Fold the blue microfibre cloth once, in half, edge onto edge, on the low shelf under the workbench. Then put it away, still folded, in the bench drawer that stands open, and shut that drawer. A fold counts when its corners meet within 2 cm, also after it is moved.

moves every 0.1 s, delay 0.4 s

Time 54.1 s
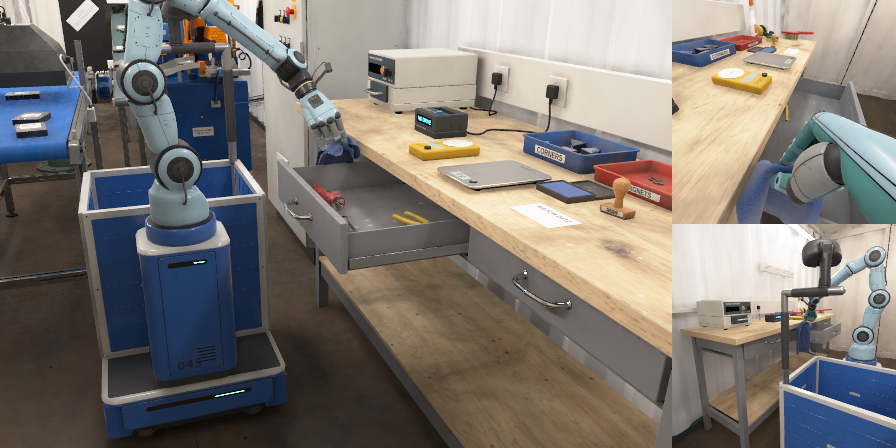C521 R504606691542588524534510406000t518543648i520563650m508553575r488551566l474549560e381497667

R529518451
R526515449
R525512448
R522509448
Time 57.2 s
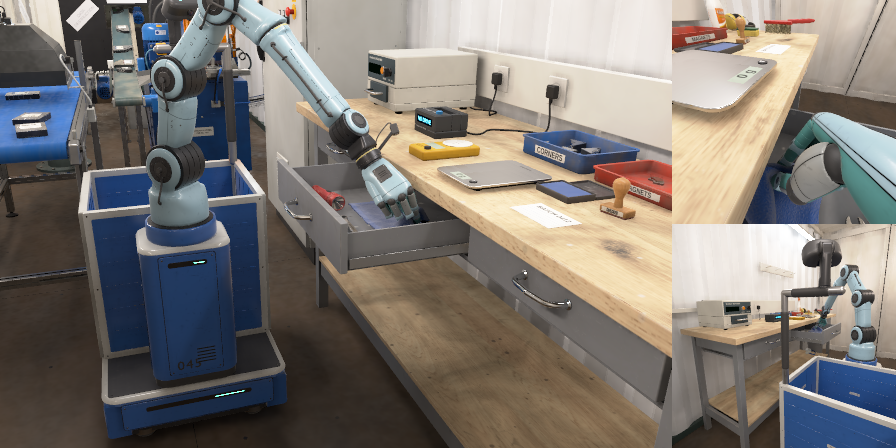C521 R545630603544586524533509406000t518543648i520563650m508553576r488551567l474549561e431509650

Ri500498501
Rm500500502l500500501
hold
hold
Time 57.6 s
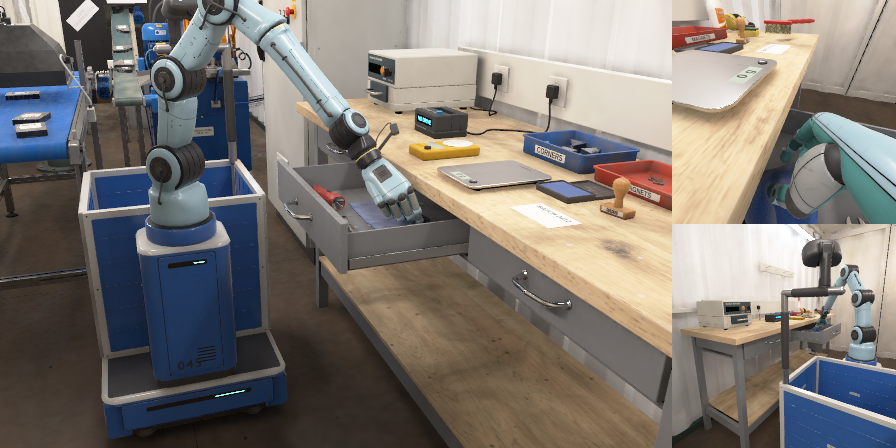C521 R545630603544586524533509406023t518528647i518585649m508552586r488548578l474547569e431509650

hold
hold
hold
R500504499499500502500
R501511498498500505500
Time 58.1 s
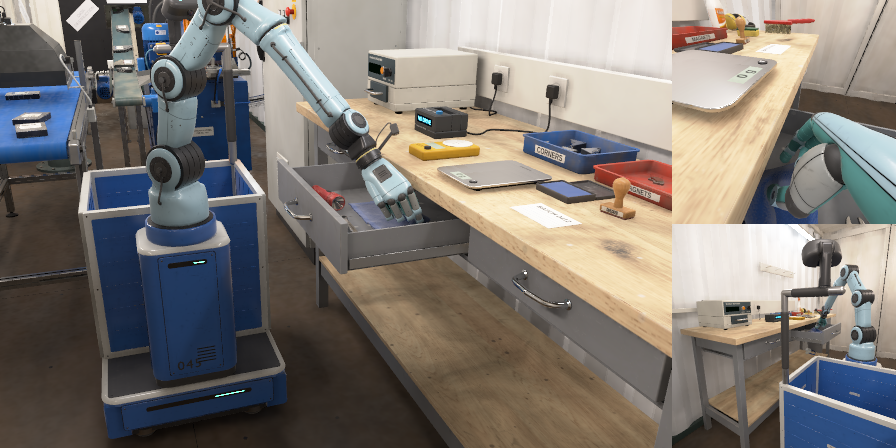C521 R545630603544586524533509406021t518528648i518583650m508552588r488548579l474547570e431509650

R502517496498500508500
R502519493497499509500
R502516490498499507500
R502510486
R500499485
R498487488
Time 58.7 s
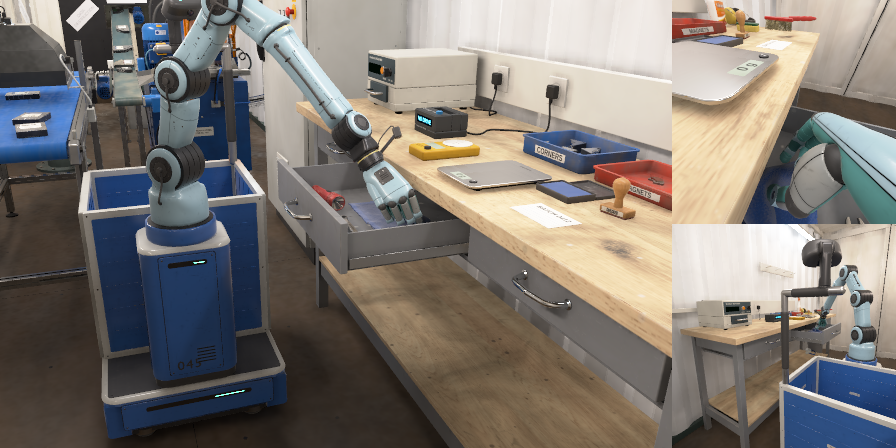C521 R546633602540589522532509406021t518528648i518583650m508552588r488548579l474547570e435509649

R494475495499501501500
R489466502499502502500
R481460507499504504500
R472458511499506505500
